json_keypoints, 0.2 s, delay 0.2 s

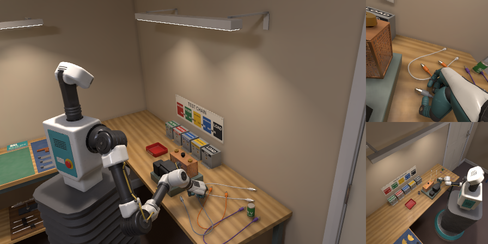R 365 -362 11, 22 22 -95, 69 -72 -1, 13, tips 17 27 107, 18 67 108, 6 43 74, -10 40 66, -21 39 60. Base. Camera -679 -1017 997, 75 51 -41, 54 -84 -6
{"arm": {"points": [338.9, -388.5, 124.8, 353.7, -350.5, 10.8, 376.6, -374.4, 10.6], "thumb": [17.0, 27.0, 106.5], "index": [17.6, 66.8, 107.6], "middle": [6.0, 43.4, 74.3], "ring": [-10.1, 40.5, 66.2], "little": [-21.4, 39.1, 59.7]}, "base": [0.0, 0.0, 0.000]}

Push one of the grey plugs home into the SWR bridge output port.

{"arm": {"points": [337.8, -387.9, 107.7, 352.9, -350.1, -6.4, 375.6, -373.9, -6.5], "thumb": [16.8, 27.1, 106.3], "index": [17.6, 66.9, 107.5], "middle": [6.5, 43.4, 74.2], "little": [-21.1, 39.1, 59.1]}, "base": [-0.1, -0.1, 0.000]}
